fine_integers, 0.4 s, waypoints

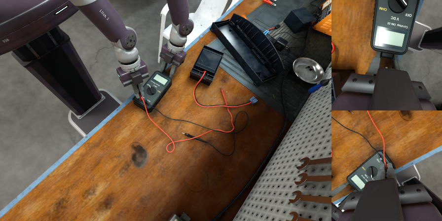R 404 110 86, 31 -12 -94, -33 -94 1, 8. L 395 290 23, 5 -34 -94, -99 -15 0, 36. Camera 672 -90 693, -22 33 -92, 74 66 6
40371,11001,8584,29865,-5048,5141,820,39511,28996,2327,21892,-18803,3870,3573

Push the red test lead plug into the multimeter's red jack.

40339,11140,8464,29931,-4998,5161,20,39516,28951,2307,21892,-18785,3867,40
